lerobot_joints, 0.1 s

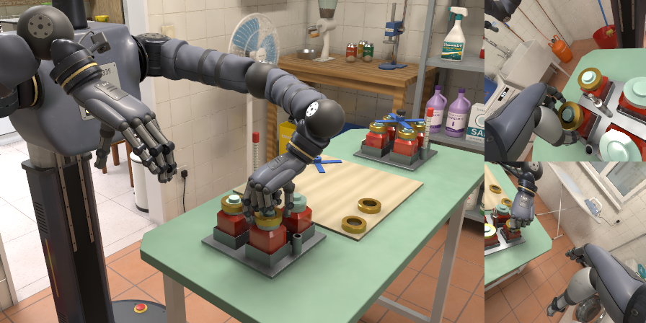R joints 78 59 -48 120 -103 91 -145, 490 -226 287, 0 0 -100, 94 34 0, 96, tips 15 -12 123, 21 106 124, 4 106 125, -13 107 122, -28 104 102. L joints 83 13 -84 52 119 -89 -90, 570 28 109, 0 0 -100, 62 78 0, 42, tips 15 -7 124, 15 -85 125, 6 -43 69, -10 -41 60, -22 -40 54. Torso joints 689. Base. Camera 990 -634 557, -54 74 -39, 81 59 -1
{"right_j1.pos": 77.6, "right_j2.pos": 58.9, "right_j3.pos": -48.3, "right_j4.pos": 120.1, "right_j5.pos": -103.2, "right_j6.pos": 90.5, "right_j7.pos": -144.7, "right_grip.pos": 100, "right_thumb_x.pos": 14.9, "right_thumb_y.pos": -12.0, "right_thumb_z.pos": 123.1, "right_index_x.pos": 21.1, "right_index_y.pos": 105.6, "right_index_z.pos": 124.2, "right_middle_x.pos": 3.9, "right_middle_y.pos": 106.3, "right_middle_z.pos": 125.3, "right_ring_x.pos": -12.5, "right_ring_y.pos": 106.7, "right_ring_z.pos": 121.6, "right_little_x.pos": -28.2, "right_little_y.pos": 104.4, "right_little_z.pos": 102.2, "left_j1.pos": 82.7, "left_j2.pos": 13.1, "left_j3.pos": -83.8, "left_j4.pos": 52.4, "left_j5.pos": 118.7, "left_j6.pos": -89.1, "left_j7.pos": -90.0, "left_grip.pos": 44, "left_thumb_x.pos": 15.3, "left_thumb_y.pos": -6.9, "left_thumb_z.pos": 124.4, "left_index_x.pos": 15.4, "left_index_y.pos": -84.9, "left_index_z.pos": 125.3, "left_middle_x.pos": 6.2, "left_middle_y.pos": -43.1, "left_middle_z.pos": 69.0, "left_ring_x.pos": -9.7, "left_ring_y.pos": -41.2, "left_ring_z.pos": 59.7, "left_little_x.pos": -21.9, "left_little_y.pos": -40.1, "left_little_z.pos": 54.4, "t1.pos": 689.4, "forward.pos": 0.0, "left.pos": 0.0, "turn_left.pos": 0.0}

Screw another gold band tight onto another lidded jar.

{"right_j1.pos": 77.5, "right_j2.pos": 59.0, "right_j3.pos": -48.3, "right_j4.pos": 120.3, "right_j5.pos": -103.3, "right_j6.pos": 90.4, "right_j7.pos": -144.7, "right_grip.pos": 100, "right_thumb_x.pos": 14.9, "right_thumb_y.pos": -12.0, "right_thumb_z.pos": 123.1, "right_index_x.pos": 21.1, "right_index_y.pos": 105.6, "right_index_z.pos": 124.3, "right_middle_x.pos": 3.9, "right_middle_y.pos": 106.3, "right_middle_z.pos": 125.3, "right_ring_x.pos": -12.6, "right_ring_y.pos": 106.7, "right_ring_z.pos": 121.6, "right_little_x.pos": -28.2, "right_little_y.pos": 104.3, "right_little_z.pos": 102.2, "left_j1.pos": 81.8, "left_j2.pos": 21.9, "left_j3.pos": -83.9, "left_j4.pos": 67.3, "left_j5.pos": 115.4, "left_j6.pos": -73.2, "left_j7.pos": -66.6, "left_grip.pos": 43, "left_thumb_x.pos": 14.9, "left_thumb_y.pos": -7.7, "left_thumb_z.pos": 124.4, "left_index_x.pos": 15.4, "left_index_y.pos": -85.2, "left_index_z.pos": 125.2, "left_middle_x.pos": 6.3, "left_middle_y.pos": -43.3, "left_middle_z.pos": 73.0, "left_ring_x.pos": -9.7, "left_ring_y.pos": -38.9, "left_ring_z.pos": 63.0, "left_little_x.pos": -20.9, "left_little_y.pos": -39.2, "left_little_z.pos": 57.7, "t1.pos": 690.5, "forward.pos": 0.0, "left.pos": 0.0, "turn_left.pos": 0.0}
